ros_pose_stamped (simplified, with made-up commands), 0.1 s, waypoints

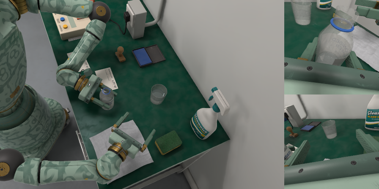R 707 37 117, 21 97 -14, 98 -21 0, 110. L 553 113 61, 96 -3 -28, -3 -100 1, 57. Camera 757 -290 921, -9 49 -87, 93 35 10
right_pose: {position: {x: 0.7071, y: 0.0373, z: 0.1167}, orientation: {x: -0.588, y: -0.472, z: -0.510, w: 0.414}}
right_gripper: {position: 0.1100}
left_pose: {position: {x: 0.5531, y: 0.1126, z: 0.0613}, orientation: {x: 0.799, y: -0.007, z: 0.601, w: 0.013}}
left_gripper: {position: 0.0570}

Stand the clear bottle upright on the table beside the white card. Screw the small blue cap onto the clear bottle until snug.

right_pose: {position: {x: 0.7066, y: 0.0370, z: 0.1158}, orientation: {x: -0.585, y: -0.473, z: -0.511, w: 0.416}}
left_pose: {position: {x: 0.5532, y: 0.1126, z: 0.0558}, orientation: {x: 0.799, y: -0.007, z: 0.601, w: 0.013}}
left_gripper: {position: 0.0546}
